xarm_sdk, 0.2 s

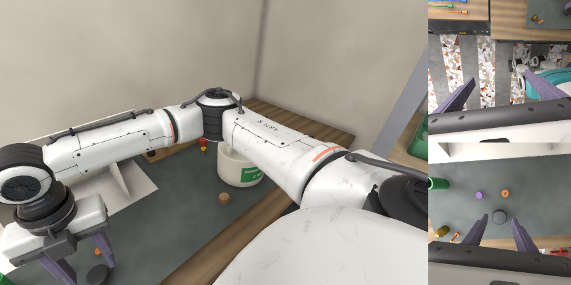R 436 -70 70, 0 -1 -100, -38 -93 1, 59. L 230 340 371, 0 0 -100, 0 -100 0, 128. Base. Head -51 35. Camera 125 -69 511, 51 -64 -57, -78 -62 0
right.set_servo_cartesian([436.0, -70.2, 70.0, 179.6, 0.0, -22.0])
right.set_gripper_position(392)
left.set_servo_cartesian([230.2, 340.2, 371.3, 180.0, -0.1, 0.1])
left.set_gripper_position(850)
base.move(0.0, 0.0, 0.0)
head.move(-51.5, 35.0)

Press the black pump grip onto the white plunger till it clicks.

right.set_servo_cartesian([436.3, -71.0, 53.5, 180.1, 0.2, -22.4])
left.set_servo_cartesian([230.0, 339.9, 371.4, 180.0, -0.1, 0.1])
